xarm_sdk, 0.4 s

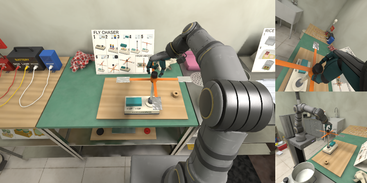R 466 88 282, -15 7 -99, 41 91 0, 24, tips 12 14 105, 13 65 106, 6 36 62. Base. Head 1 50. Camera 16 160 698, 64 1 -77, 1 -100 0
arm.set_servo_cartesian([465.9, 88.4, 282.0, 179.9, -9.8, 155.9])
arm.set_gripper_position(256)
arm.move_thumb(12.2, 13.5, 104.7)
arm.move_index(12.7, 64.6, 105.7)
arm.move_middle(5.6, 36.2, 61.8)
base.move(0.0, 0.0, 0.0)
head.move(0.6, 50.4)

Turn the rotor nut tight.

arm.set_servo_cartesian([463.9, 89.2, 281.6, 179.7, -0.7, 192.2])
arm.set_gripper_position(253)
arm.move_thumb(12.2, 13.2, 104.7)
arm.move_index(12.7, 64.2, 105.6)
arm.move_middle(5.6, 36.2, 62.3)
head.move(0.5, 50.4)
